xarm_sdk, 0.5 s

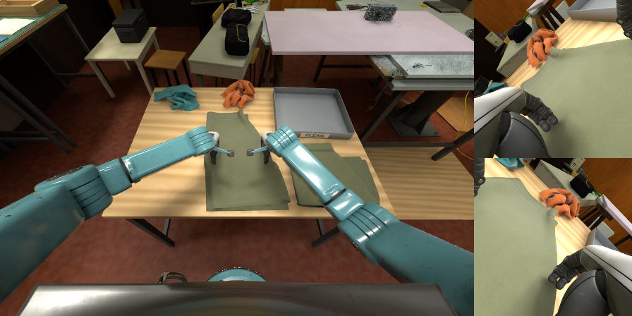R 576 -110 762, 0 0 -100, 100 -1 0, 60, tips 15 10 124, 21 84 125, 4 85 125. L 575 86 760, -1 0 -100, -100 1 1, 60, tips 15 -9 125, 21 -84 125, 4 -84 125. Base. Head 0 55. Camera 140 0 1353, 57 0 -82, 0 -100 0
right.set_servo_cartesian([575.9, -109.7, 761.7, -179.8, 0.2, 89.3])
right.set_gripper_position(531)
right.move_thumb(15.5, 9.6, 124.4)
right.move_index(21.1, 84.4, 125.2)
right.move_middle(4.3, 84.6, 125.3)
left.set_servo_cartesian([574.9, 85.8, 760.4, 179.6, 0.1, -90.8])
left.set_gripper_position(531)
left.move_thumb(15.3, -9.1, 124.8)
left.move_index(21.0, -83.8, 125.2)
left.move_middle(4.1, -84.4, 125.3)
base.move(0.0, 0.0, 0.0)
head.move(0.0, 55.0)

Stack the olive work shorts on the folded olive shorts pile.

right.set_servo_cartesian([576.3, -108.2, 755.6, -180.0, 0.1, 89.3])
right.set_gripper_position(529)
right.move_thumb(15.5, 9.3, 124.4)
right.move_index(21.1, 84.6, 125.2)
right.move_middle(4.3, 84.4, 125.3)
left.set_servo_cartesian([575.6, 85.1, 754.8, 179.9, 0.0, -90.8])
left.set_gripper_position(528)
left.move_thumb(15.5, -9.2, 124.8)
left.move_index(21.0, -84.0, 125.2)
left.move_middle(4.1, -84.6, 125.3)
base.move(0.0, 0.1, 0.0)
head.move(-0.1, 55.0)
